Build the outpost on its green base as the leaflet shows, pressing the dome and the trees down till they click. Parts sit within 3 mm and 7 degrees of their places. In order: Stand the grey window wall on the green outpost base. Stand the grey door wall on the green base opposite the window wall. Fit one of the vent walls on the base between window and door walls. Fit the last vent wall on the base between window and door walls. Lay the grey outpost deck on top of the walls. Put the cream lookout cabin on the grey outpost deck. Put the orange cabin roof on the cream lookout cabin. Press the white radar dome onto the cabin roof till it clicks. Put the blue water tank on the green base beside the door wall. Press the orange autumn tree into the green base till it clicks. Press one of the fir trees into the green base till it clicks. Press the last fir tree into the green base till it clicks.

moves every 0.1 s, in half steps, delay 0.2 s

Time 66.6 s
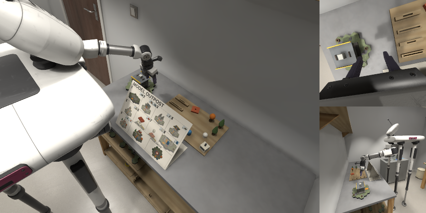C548 R510697473516597517570501429060e417621431

R572504411493504504500
R572504411493504504500
R572504411493502507500
R572508411493502507500
R573508412494502506500
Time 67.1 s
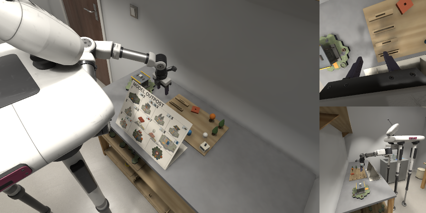C548 R529698450511599511568501427060e432621437

R572508411494504506500
R572508411494504506500
R572508411493504507500
R571510412493502507500
R571512412494502506500
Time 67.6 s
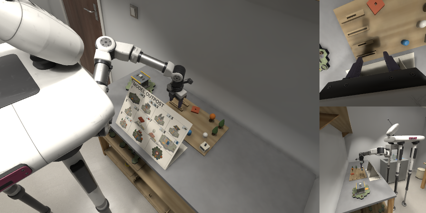C548 R546700429506600506566501425060e455621439

R571512412494502506500
R571514412494504506500
R571516412494504506500
R572518411494502506500
R571518412494502506500
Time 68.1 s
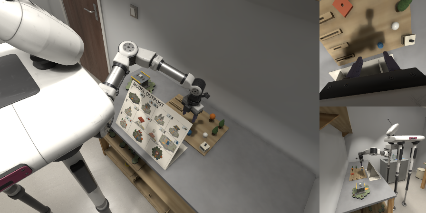C548 R565704406500600501564501423060e482624436

R571518412494502506500
R568522415494502506500
R565526421496504504500
R548536441497502503500
R524544470
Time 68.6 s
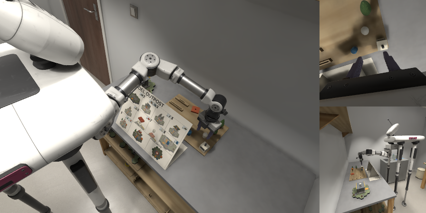C548 R584710382494600497562501422060e506631425

R507538493499500499500
R500520503
R499508501
hold
hold
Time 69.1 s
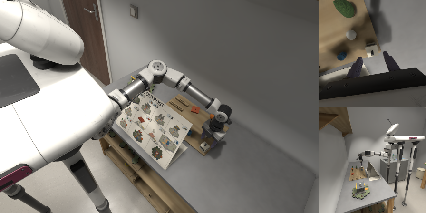C548 R586717380494600496562500422060e511636422

hold
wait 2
R501522501
R501546501
R500554503
R500546500
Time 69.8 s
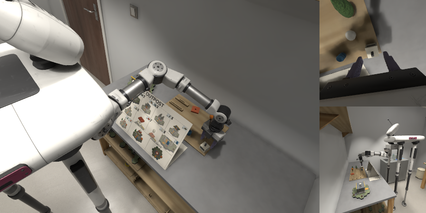C548 R586723380494600496562500422060e511638422

R500534500
R499526499500500500495
R500516500
R500508500
R500502500
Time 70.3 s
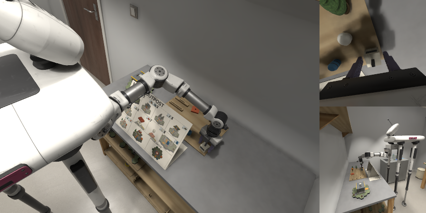C548 R586730380494600496562500422060e512643422

hold
R500500500500500500495
hold
R500500500500500500495
hold
